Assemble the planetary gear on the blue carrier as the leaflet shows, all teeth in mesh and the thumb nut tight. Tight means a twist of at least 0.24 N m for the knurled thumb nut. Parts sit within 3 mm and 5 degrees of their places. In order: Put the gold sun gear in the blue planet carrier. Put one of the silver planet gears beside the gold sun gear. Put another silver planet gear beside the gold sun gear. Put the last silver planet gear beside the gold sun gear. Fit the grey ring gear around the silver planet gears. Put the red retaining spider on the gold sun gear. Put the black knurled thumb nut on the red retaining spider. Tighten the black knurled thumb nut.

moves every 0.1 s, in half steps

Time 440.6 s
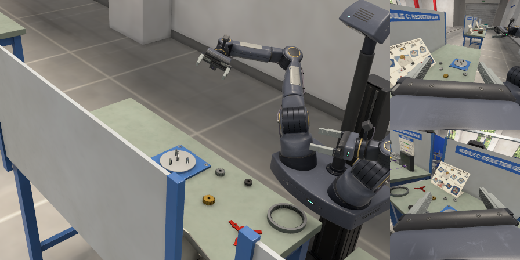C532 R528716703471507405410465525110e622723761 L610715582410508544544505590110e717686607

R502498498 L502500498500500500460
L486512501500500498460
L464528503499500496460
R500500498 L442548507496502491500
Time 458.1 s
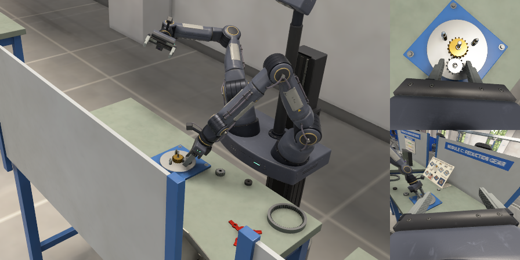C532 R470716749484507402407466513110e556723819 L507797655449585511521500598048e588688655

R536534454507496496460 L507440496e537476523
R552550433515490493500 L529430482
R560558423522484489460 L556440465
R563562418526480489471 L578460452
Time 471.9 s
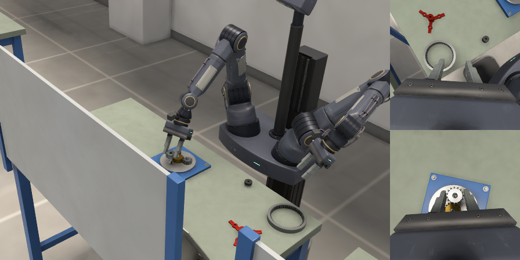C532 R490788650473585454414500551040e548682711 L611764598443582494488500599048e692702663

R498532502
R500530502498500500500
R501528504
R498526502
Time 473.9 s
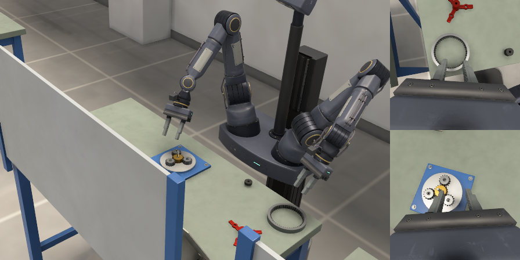C532 R489778669473579444410500543048e544677746 L610776590453585476454500589035e677690659

R500466604489478504500 L508534466503464495500
R503470607492478502500 L509536464501464496500
R503472609500480500500e524548644 L511536463502462498500
R500474614506484499500 L513538463504462497500
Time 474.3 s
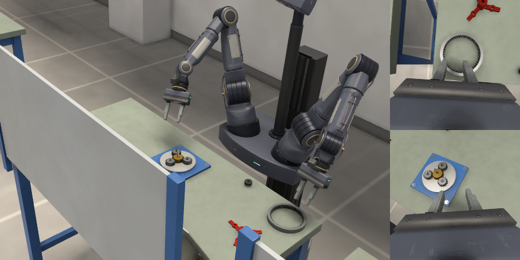C532 R490770693482574435404500527048e546685779 L611785581465588466430499571035e662683652

R502474616512492498500 L515538460502464498500
R504476613514496497500 L515538462502464498500
R504476613516500497500 L513538471502470498500
R503478609514500497500e559526539 L509536482502478498500
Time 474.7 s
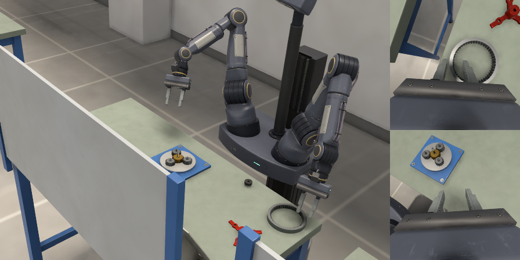C532 R490766714486578439403500523048e559692794 L614792574475589461415499553035e641679643

R506484593510500498500e547524532 L507524493500488500500
R505492568506500499500e532518520
R503498538
R501500516 L498498502500500500500
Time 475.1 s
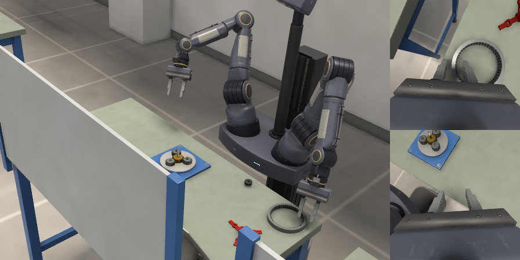C532 R491763732486581444403499523048e567696799 L615796573478589459412500547035e638680640

hold
R500498500
R500498500 L502502500
L502516498
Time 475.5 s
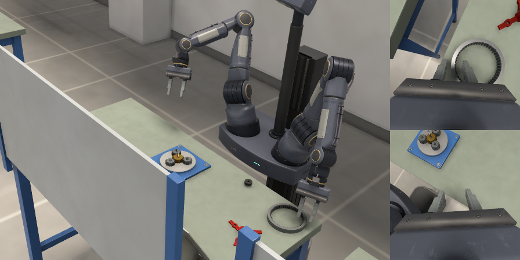C532 R491763732486582444403499523048e567696799 L615796573478589460412500547035e638680640

L502530498
L502534500
L502528500500500500465
L500518500
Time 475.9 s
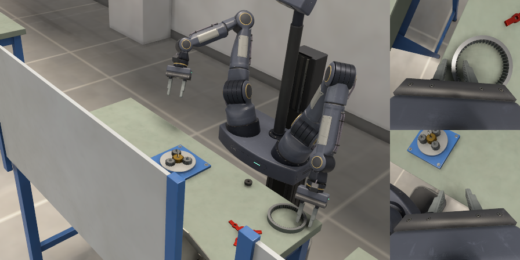C532 R491763732486582444403499523048e567696799 L615803573478589460412500547035e639683634

L500508500
hold
hold
hold
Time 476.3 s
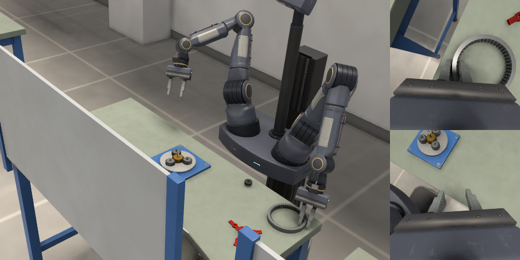C532 R491763732486582444403499523048e567696799 L615804573478589459411500547015e640683633

hold
hold
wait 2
L498484500
L496464503500502500500
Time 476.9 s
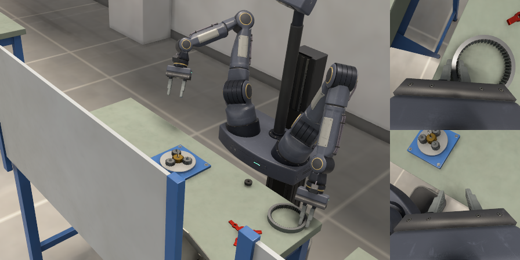C532 R491763732486582444403499523048e567696799 L615804573479589459411500546015e639683633

L492450502
L471452516501506504500
L435466531501514504500
L406480549500522502500
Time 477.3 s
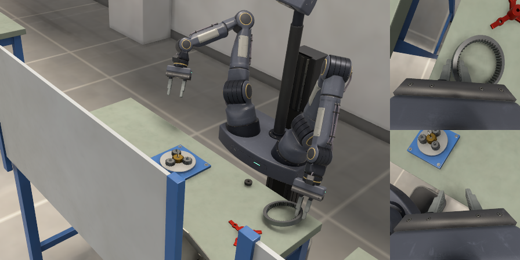C532 R491763732486582444403499523048e567696799 L608795576477589461414500552016e635679642

L398490553500524502500
L395492557500526502500
L399490555500526502500
L397488559501526504500
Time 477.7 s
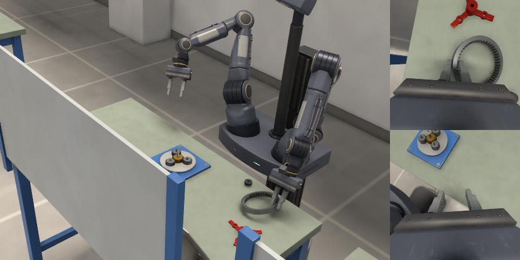C532 R491763732486582444403499523048e567696799 L587794587471589465425501566016e626678647

L398484561503526504500
L400482562503526504500
L402482562500526502500
L402482564500526502500e470502522
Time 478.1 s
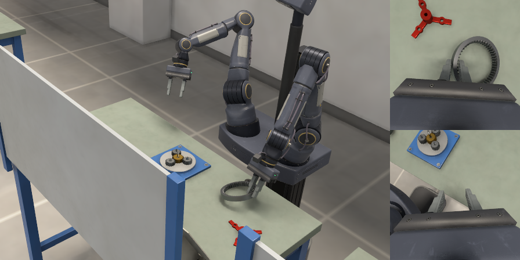C532 R491763732486582444403499523048e567696799 L566791599465589471438501578017e617677653

L402480564502526502500e471502518
L404480562503526504500e469504516
L402480562503526504500e465508519
L402480562501526504500
